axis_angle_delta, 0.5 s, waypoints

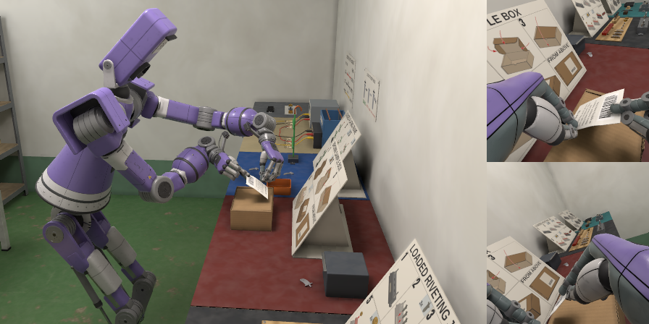R 509 24 985, 86 -22 -45, -14 -97 22, 0, tips 7 45 123, 18 44 123, 6 44 67, -10 41 60. L 567 63 960, -30 -30 -91, -71 71 0, 0, tips 15 -41 125, 21 -51 126, 4 -50 125, -12 -51 122. Base. Camera 635 -1560 1586, -8 94 -33, 100 9 0

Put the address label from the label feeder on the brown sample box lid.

right position: 0.0 0.3 0.1; rotation: -0.93 0.04 -0.36 6.3; thumb: 0.8 0.5 0.0; index: 0.0 -0.3 -0.1; middle: 0.0 0.0 0.0; ring: 0.0 0.0 0.0
left position: 0.0 0.0 0.0; thumb: 0.1 -0.4 -0.1; index: 0.0 0.3 -0.1; middle: 0.0 0.0 -0.1; ring: 0.0 0.0 0.0
base: 0.0 0.0 0.0
